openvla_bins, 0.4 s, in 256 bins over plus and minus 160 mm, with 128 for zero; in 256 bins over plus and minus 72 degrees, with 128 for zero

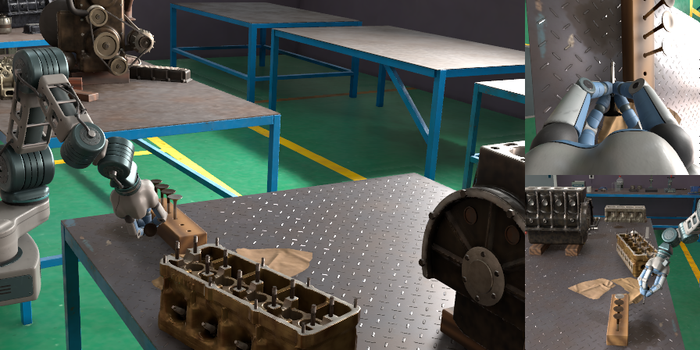R -280 116 1831, 11 58 81, 98 9 -20, 6, tips 0 -10 157, 9 0 158, 0 16 156, -16 0 156. Camera 1501, 4 -95 -30

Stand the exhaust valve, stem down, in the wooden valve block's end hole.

144 105 129 113 119 78 0 128 128 128 128 128 128 128 128 128 128 128 128
